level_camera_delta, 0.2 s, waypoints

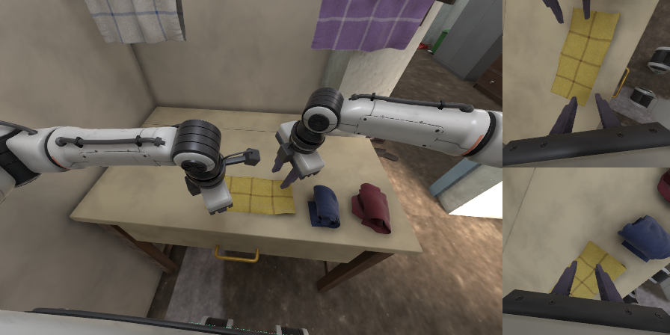R 87 435 345, -15 97 20, 39 24 -89, 45. L -87 434 268, -4 97 25, 39 25 -88, 44. Base. Head 6 49. Camera 1286, 0 75 66, 100 0 0

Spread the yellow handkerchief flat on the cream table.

R489500510496481497503 L511501501498482496503 B500500500
